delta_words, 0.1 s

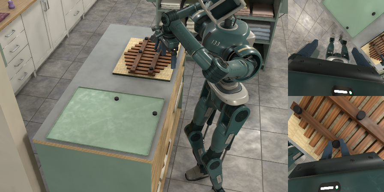R 76 1209 2000, -33 91 -26, -62 0 79, 25. L 102 850 1316, 0 100 0, -31 0 95, 110. Base. Camera 1297, -1 63 78, 100 1 0

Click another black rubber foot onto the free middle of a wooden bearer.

R down 4 tipaway 0 close 25 B500500500
